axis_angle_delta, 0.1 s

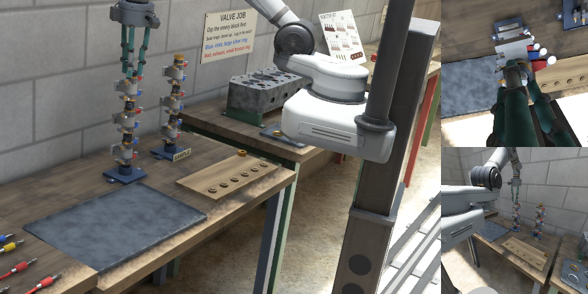R 661 -4 347, 1 0 -100, 32 -95 0, 35. Base. Camera -172 1478 812, 31 -87 -37, -92 -38 12

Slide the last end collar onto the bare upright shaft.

rotation: 0.22 0.93 -0.30 0.1; gripper: 5.0
